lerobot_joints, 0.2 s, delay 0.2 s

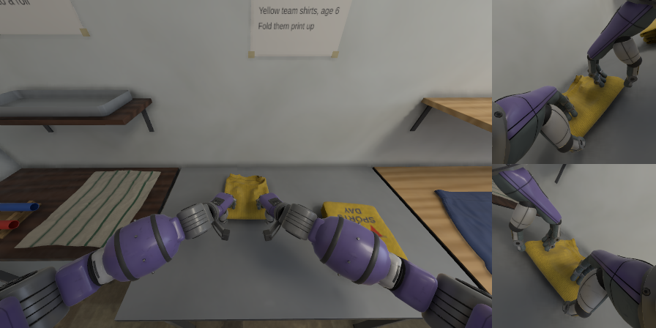R joints 54 36 -59 105 10 -50 46, 517 -67 41, 21 8 -97, 91 35 23, 41, tips 15 18 124, 21 75 125, 4 75 125, -12 76 122. L joints 57 37 -63 104 10 -50 49, 519 64 41, 21 -8 -97, -91 35 -22, 41, tips 15 -19 125, 21 -75 125, 4 -75 125, -12 -76 122. Torso joints 448. Base. Head 0 40. Camera 164 0 582, 77 0 -64, 0 -100 0
{"right_j1.pos": 53.6, "right_j2.pos": 36.3, "right_j3.pos": -58.6, "right_j4.pos": 104.6, "right_j5.pos": 10.1, "right_j6.pos": -50.3, "right_j7.pos": 45.9, "right_grip.pos": 43, "right_thumb_x.pos": 14.9, "right_thumb_y.pos": 18.5, "right_thumb_z.pos": 124.1, "right_index_x.pos": 21.0, "right_index_y.pos": 74.7, "right_index_z.pos": 125.3, "right_middle_x.pos": 3.9, "right_middle_y.pos": 75.1, "right_middle_z.pos": 125.2, "right_ring_x.pos": -12.4, "right_ring_y.pos": 75.6, "right_ring_z.pos": 121.7, "left_j1.pos": 56.7, "left_j2.pos": 36.8, "left_j3.pos": -62.7, "left_j4.pos": 104.2, "left_j5.pos": 9.5, "left_j6.pos": -50.2, "left_j7.pos": 49.5, "left_grip.pos": 43, "left_thumb_x.pos": 14.7, "left_thumb_y.pos": -19.0, "left_thumb_z.pos": 124.7, "left_index_x.pos": 20.8, "left_index_y.pos": -75.1, "left_index_z.pos": 125.4, "left_middle_x.pos": 3.8, "left_middle_y.pos": -75.3, "left_middle_z.pos": 125.3, "left_ring_x.pos": -12.4, "left_ring_y.pos": -75.7, "left_ring_z.pos": 121.7, "t1.pos": 447.6, "forward.pos": 0.0, "left.pos": 0.0, "turn_left.pos": 0.0, "pan.pos": -0.1, "tilt.pos": 40.1}

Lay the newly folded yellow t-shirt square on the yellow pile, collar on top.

{"right_j1.pos": 53.0, "right_j2.pos": 35.5, "right_j3.pos": -58.8, "right_j4.pos": 102.5, "right_j5.pos": 9.2, "right_j6.pos": -48.5, "right_j7.pos": 45.9, "right_grip.pos": 43, "right_thumb_x.pos": 15.0, "right_thumb_y.pos": 18.3, "right_thumb_z.pos": 124.1, "right_index_x.pos": 20.9, "right_index_y.pos": 74.8, "right_index_z.pos": 125.3, "right_middle_x.pos": 3.9, "right_middle_y.pos": 75.1, "right_middle_z.pos": 125.2, "right_ring_x.pos": -12.4, "right_ring_y.pos": 75.7, "right_ring_z.pos": 121.7, "left_j1.pos": 56.7, "left_j2.pos": 36.7, "left_j3.pos": -64.1, "left_j4.pos": 102.3, "left_j5.pos": 8.3, "left_j6.pos": -48.3, "left_j7.pos": 50.8, "left_grip.pos": 43, "left_thumb_x.pos": 14.8, "left_thumb_y.pos": -18.8, "left_thumb_z.pos": 124.7, "left_index_x.pos": 20.7, "left_index_y.pos": -74.7, "left_index_z.pos": 125.4, "left_middle_x.pos": 3.9, "left_middle_y.pos": -75.0, "left_middle_z.pos": 125.2, "left_ring_x.pos": -12.4, "left_ring_y.pos": -75.2, "left_ring_z.pos": 121.7, "t1.pos": 447.8, "forward.pos": 0.1, "left.pos": 0.0, "turn_left.pos": 0.0, "pan.pos": -0.1, "tilt.pos": 40.1}
